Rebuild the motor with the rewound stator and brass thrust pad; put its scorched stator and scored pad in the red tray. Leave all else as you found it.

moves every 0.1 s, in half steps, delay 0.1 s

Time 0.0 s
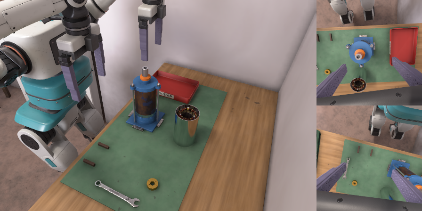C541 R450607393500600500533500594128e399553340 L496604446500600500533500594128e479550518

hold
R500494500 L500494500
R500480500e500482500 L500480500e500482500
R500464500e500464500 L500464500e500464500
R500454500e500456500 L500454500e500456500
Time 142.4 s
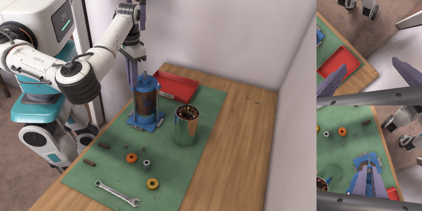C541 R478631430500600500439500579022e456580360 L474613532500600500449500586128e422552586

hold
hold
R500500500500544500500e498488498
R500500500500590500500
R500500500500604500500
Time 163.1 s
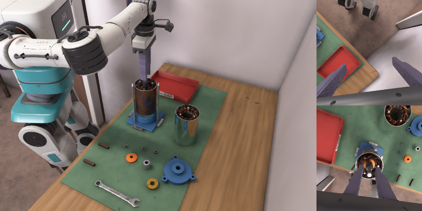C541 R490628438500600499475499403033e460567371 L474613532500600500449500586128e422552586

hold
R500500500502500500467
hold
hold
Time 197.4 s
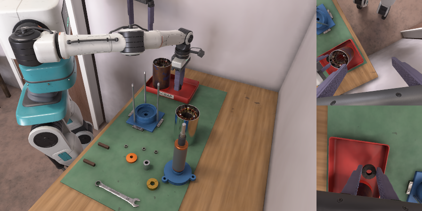C541 R529674485499600500458500409039e480587431 L480613523500600500429500570125e421541569

R506544498
R502528498500500498511
R500514500
hold
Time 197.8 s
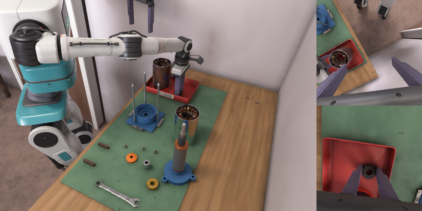C541 R530682485500600500458500409039e477594435 L480613523500600500429500570125e421542569

R500502500
hold
hold
hold
hold
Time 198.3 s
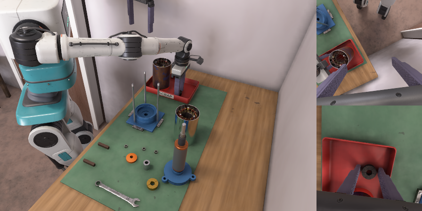C541 R530682485501600500458500409050e477594435 L480613523500600500429500570125e421542569

R500476500
R500452500
R500434498
R498428492500502502500
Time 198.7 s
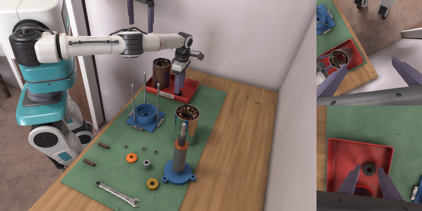C541 R530675485501600500458500409050e478591433 L480613523500600500429500570125e421542569

R493424468500512502500
R485426443500522500503
R481430429500526500500
R481432427500528502505
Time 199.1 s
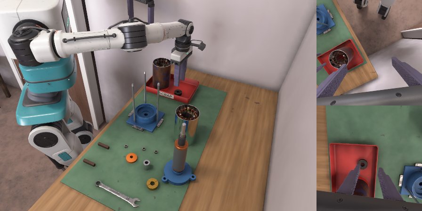C541 R528659476501600500448501415050e482578421 L480613523500600500429500570125e421542569

R481430427500530502500e494444418
R481430425500530502500e489446422
R481432425500528502500e483452427
R481432425498528502503
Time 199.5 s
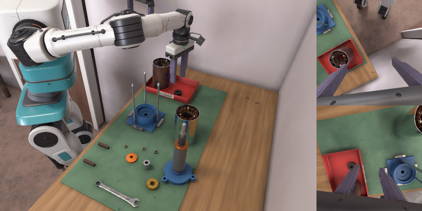C541 R524643460501600501430501428055e481566401 L480613523500600500429500570125e421542569

R481432425498528502500
R481436423500530502500
R480454415500532502500
R478474409498534502500
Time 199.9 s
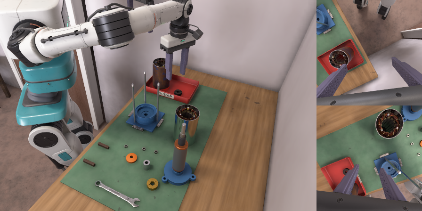C541 R520629443501600501416501446058e475557385 L480613523500600500429500570125e421542569

R476490407498536502500
R476498407500536502500
R476502407500536502500
R478502409498536500500
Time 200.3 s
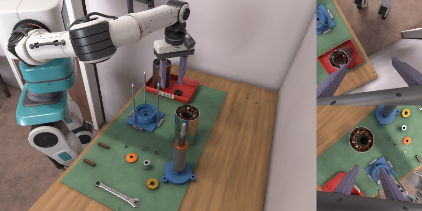C541 R515627422500600501404501471058e467557367 L480613523500600500429500570125e421542569

R478504407498536500500
R476504407498536502500
R476504407498536502500e447522444
R476502407500536500500e446524448
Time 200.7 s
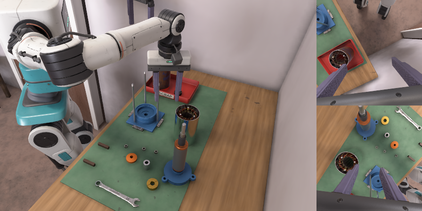C541 R510628402500600500400500498058e456562352 L480613523500600500429500570125e421542569

R478502407500536500500
R478504407498534502500
R476504407498534502500
R478508411498536500500
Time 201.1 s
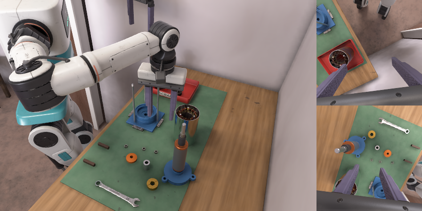C541 R505628381500600500403500525058e444570341 L480613523500600500429500570125e421541569

R480532421498532500500
R483562435498524500500
R488584452498518500500
R492592464500514500500
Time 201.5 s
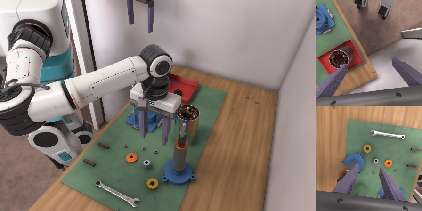C541 R501638365500600500411500546058e433580335 L480613523500600500429500570125e421541569

R493596470500510500500
R495598472498510500500
R495596474500510500500
R495590476500510500500
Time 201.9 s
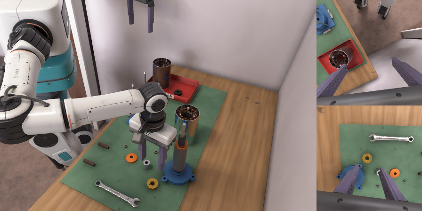C541 R499659358500600500416500553058e429585334 L480613523500600500429500570125e421541569

R495574482500508498500
R497552488500504498500
R498526494
hold
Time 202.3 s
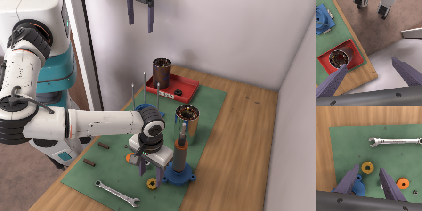C541 R498674355500600500418500557058e429585334 L480613523500600500429500570125e421541569

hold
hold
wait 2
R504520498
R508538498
